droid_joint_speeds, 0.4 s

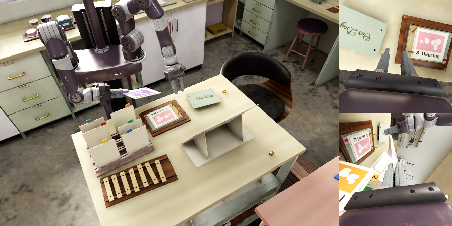R joints -15 36 13 112 -85 -75 87, 386 120 226, -9 97 -22, -40 17 90, 7. L joints 52 -7 54 118 -66 -16 -147, 291 394 99, 41 13 -90, 30 -95 0, 30. Torso joints 770. Base. Camera 1290 210 1011, -68 8 -73, 18 98 -6

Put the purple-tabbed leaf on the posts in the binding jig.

[-0.36, 0.44, 0.28, -0.08, 0.84, -0.38, -0.15, 1.00, 0.00, 0.00, 0.00, 0.00, 0.00, 0.00, 0.00, 0.68, 0.000, 0.000, 0.000, 0.000]
